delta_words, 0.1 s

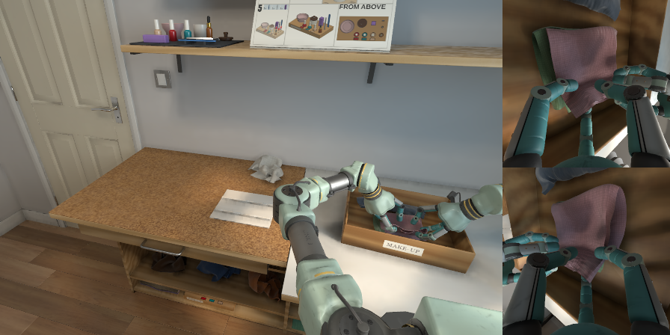R 562 609 712, -46 79 41, 48 61 -63, 31, tips 0 -24 147, 20 12 146, -20 12 146. L 485 608 741, 61 79 2, 78 -61 17, 30, tips 0 23 146, 20 -12 147, -20 -11 147. Base. Camera 666, 0 47 88, 100 -1 0

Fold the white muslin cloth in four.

R left 1 near 2 open 1t500501500i500500500m499501500 L up 1 near 2 open 1t500500500i501499500m499500500
